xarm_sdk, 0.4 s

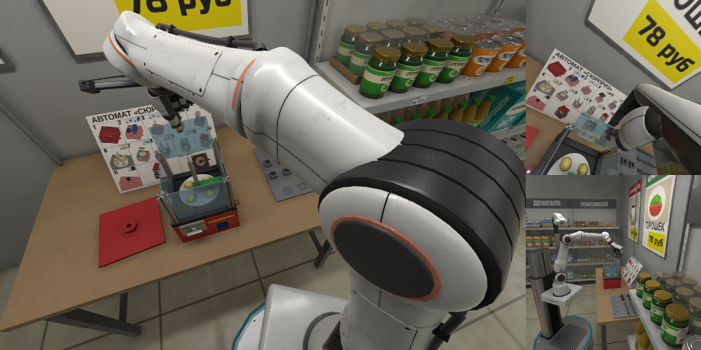R 477 507 331, 7 1 -100, 91 41 7, 0, tips 21 56 176, 23 74 178, 9 63 89, -15 60 80, -31 59 72. Base. Camera 16 173 722, 63 12 -77, 19 -98 0
arm.set_servo_cartesian([477.4, 507.4, 331.1, 175.9, 1.2, 114.3])
arm.set_gripper_position(0)
arm.move_thumb(21.4, 56.0, 176.0)
arm.move_index(23.4, 74.4, 178.0)
arm.move_middle(9.4, 63.1, 89.2)
arm.move_ring(-14.5, 60.0, 79.8)
arm.move_little(-31.2, 59.4, 72.3)
base.move(0.0, 0.0, 0.0)

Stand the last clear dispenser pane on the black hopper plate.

arm.set_servo_cartesian([478.5, 505.8, 253.9, 175.8, 0.2, 114.3])
arm.move_thumb(23.6, 71.4, 170.7)
arm.move_index(26.4, 59.1, 172.0)
arm.move_middle(9.3, 62.5, 89.8)
arm.move_ring(-14.7, 59.7, 79.9)
arm.move_little(-30.5, 59.1, 72.6)
base.move(-0.1, 0.0, 0.0)
